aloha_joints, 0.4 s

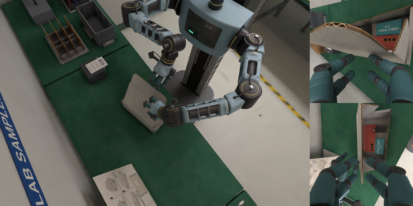R joints 99 10 -76 92 77 -102 -101, 485 33 300, 38 0 -93, -93 0 -38, 14, tips 18 -15 132, 19 16 131, -19 16 131, -19 -16 131. L joints 97 32 -99 68 -46 70 110, 564 61 211, -9 -64 -77, 11 76 -64, 25, tips 19 21 131, 19 -20 131, -19 -20 131, -19 20 131. Torso joints 684. Base. Camera 838 310 1102, -31 -25 -91, -67 74 2
[1.686, 0.554, -1.733, 1.193, -0.796, 1.214, 1.921, 0.22, 0.019, 0.021, 0.131, 0.019, -0.020, 0.131, -0.019, -0.020, 0.131, -0.019, 0.020, 0.131, 1.733, 0.170, -1.330, 1.599, 1.344, -1.776, -1.763, 0.13, 0.018, -0.015, 0.132, 0.019, 0.016, 0.131, -0.019, 0.016, 0.131, -0.019, -0.016, 0.131, 0.684, 0.000, 0.000, 0.000]

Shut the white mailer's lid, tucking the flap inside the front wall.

[1.685, 0.555, -1.733, 1.195, -0.797, 1.212, 1.921, 0.24, 0.019, 0.022, 0.131, 0.019, -0.021, 0.131, -0.019, -0.020, 0.131, -0.019, 0.020, 0.131, 1.710, 0.187, -1.353, 1.627, 1.306, -1.745, -1.759, 0.00, 0.018, -0.005, 0.131, 0.019, 0.008, 0.131, -0.019, 0.008, 0.131, -0.019, -0.008, 0.131, 0.684, 0.000, 0.000, 0.000]
